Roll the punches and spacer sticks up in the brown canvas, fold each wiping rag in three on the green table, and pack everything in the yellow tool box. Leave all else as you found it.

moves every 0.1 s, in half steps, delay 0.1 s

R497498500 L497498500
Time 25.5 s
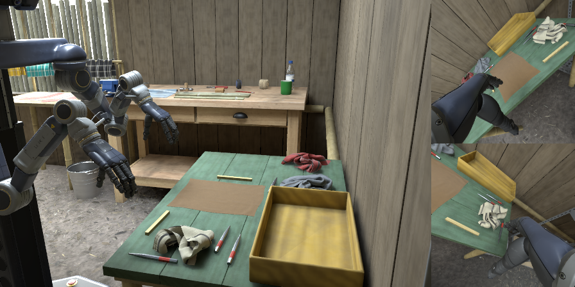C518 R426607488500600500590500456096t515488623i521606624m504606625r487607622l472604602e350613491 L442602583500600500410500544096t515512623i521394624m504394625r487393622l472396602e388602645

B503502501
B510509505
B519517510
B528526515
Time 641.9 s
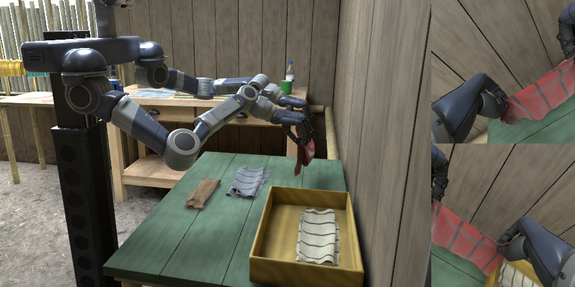C518 R566596542539592500591462482001t515538624i520551626m504557624r487550621l472551609e470584490 L579596589533592480413538532000t515462624i518447626m505447624r487453621l472450609e485571662

R497496423499500496500 L495496425499500496500e533512458
R496496419499500496500 L497496423499500496500
R496496419499500496500e472510453 L497496423499500496500
R497496420499500496500e472506456 L497496423499500496500
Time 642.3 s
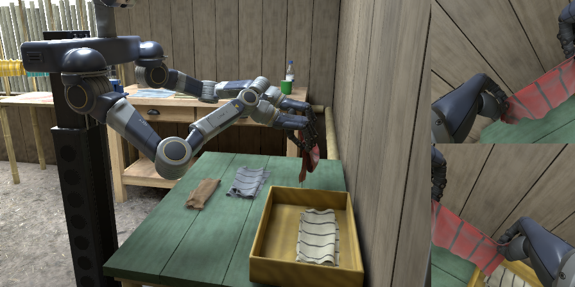C518 R566595526541591500590459482001t515538624i520551626m504557624r487550621l472551609e464587480 L579595573536591479414541531000t515462624i518447626m505447624r487453621l472450609e492573653

R497494420499500496500e470506460 L497496423498500494500
R497494420500502494500e470508463 L495496422
R497496420 L495498422499498496500
R497498420499500496500 L498496422498498494500
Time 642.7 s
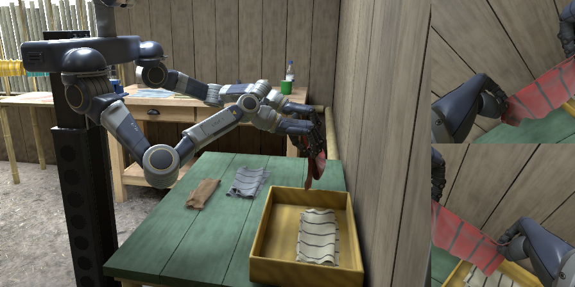C518 R566594511544590499588456482001t515538624i520551626m504557624r487550621l472551609e458588474 L579595558538590478415543531000t515462624i518447626m505447624r487453621l472450609e496575644

R497494420499500496500 L497496423e526498438
R495494422499500496500 L497496423499500496500e524492439
R495494422499500496500 L497494423498500494500e521494436
R497496420499500496500 L497496423498500494500
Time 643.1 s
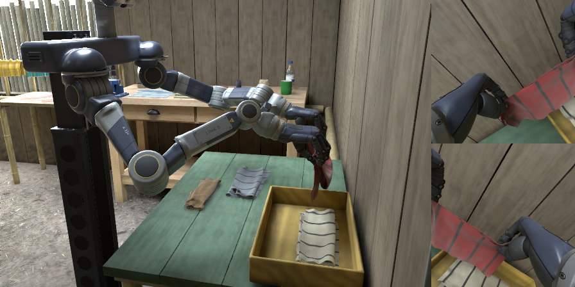C518 R566594494547588499587454482001t515538624i520551626m504557624r487550621l472551609e452589467 L579595541541588477416546529000t515462624i518447626m505447624r487453621l472450609e502575631

R497496420500500494500 L498496425499500496500
R497496420500502494500e476492473 L497496426499500496500
R497496423499502496500 L497496426499500496500
R499500429499500496500 L499500429498500494500
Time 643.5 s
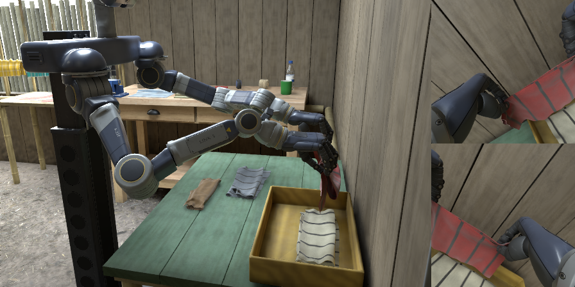C518 R566593474550586498585450482001t515538624i520551626m504557624r487550621l472551609e445588460 L578594522544587476418549529000t515462624i518447626m505447624r487453621l472450609e505574613

R503506439499500496500 L500504436e503490436
R506516452499500496500 L503514449499500496500e499492448
R511524464498500494500 L510520462498500494500e496500456
R513528470 L511528470498500494500
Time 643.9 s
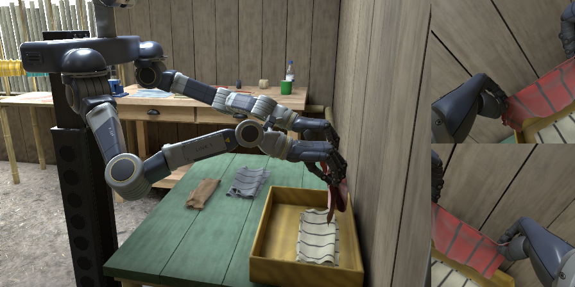C518 R566595462552585498584448482001t515538624i520551626m504557624r487550621l472551609e443587458 L579595509546585476419552528000t515462624i518447626m505447624r487453621l472450609e505572603

R513528473499502496500 L510528472
R513528473499500493500 L513528473497500497500
R512528474 L513528473498498494500
R510528475499500496500 L510530475498498494500
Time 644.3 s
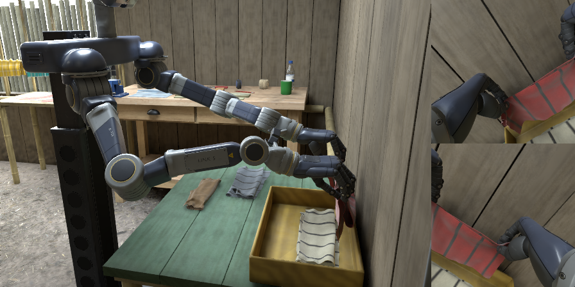C518 R570602455556583497581445483001t515538624i520551626m504557624r487550621l472551609e443588458 L582602502549584475421554528000t515462624i518447626m505447624r487453621l472450609e503574595

R508526482 L509528479
R505524490 L505526488499500498500
R500520497499502498500 L502522493
R497520503 L500522500499500498500
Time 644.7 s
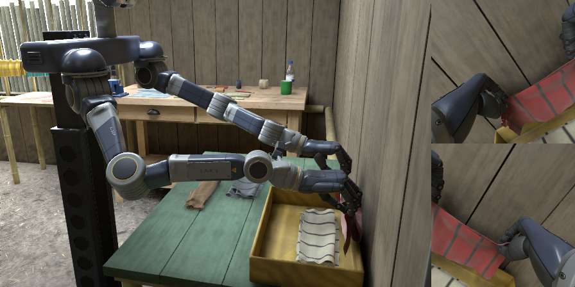C518 R572608450557582497580443483001t514538624i520551626m504557624r487550621l472551609e443587458 L585608497551582474422557527000t515462624i518447626m505447624r487453621l472450609e501575588

R497522505500500500500 L497520503
R494520505 L495520504
R490518506500500503500 L493518504
R484516506501500504500 L488516505501500504500
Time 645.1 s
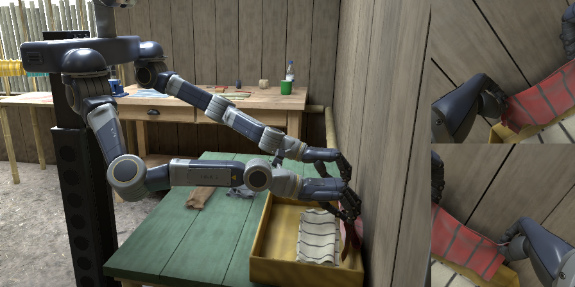C518 R572613450557582496580443483001t514538624i520551626m504557624r487550621l472551609e443589459 L585613497551582474422557526000t515462624i518447626m505447624r487453621l472450609e499576586

R480514507502500506500 L482514507502500506500
R478514508501498507500 L479514510502500506500
R478514508501498507500 L478514508502502506500
R478514508501500507500e492500494 L478514508502502509500e504500510
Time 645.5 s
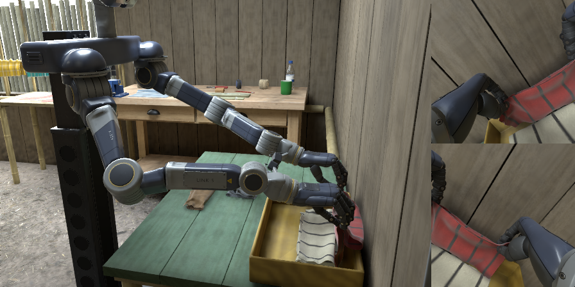C518 R568617451553585497583447483001t514538624i520551626m504557624r487550621l472551609e440591459 L581618498548584475420554527000t515462624i518447626m505447624r487453621l472450609e499579588

R479514510501500510500e493500495 L478514508502500509500
R480516507501500510500e495500497 L481514509504500507500
R481516509502498509500 L482516507504500507500
L488508505502502506500
